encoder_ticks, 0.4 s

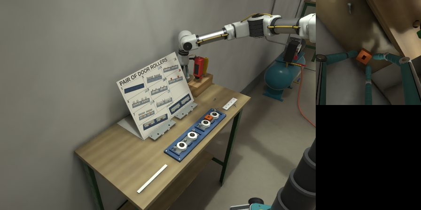R joints 66 54 -81 66 80 -70 -75, 635 -524 30, 9 0 -100, 4 100 1, 39, tips 0 -38 199, 17 10 200, -17 10 199. Torso joints 482. Base. Camera 490 732 801, 17 -78 -60, -98 -21 -1
2795,2664,1131,2802,2957,1257,1193,39,0,-38,199,17,10,200,-17,10,199,482,0,0,2048

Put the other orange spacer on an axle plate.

2785,2658,1129,2796,2947,1269,1199,39,0,-37,199,17,10,200,-18,11,200,482,0,0,2048
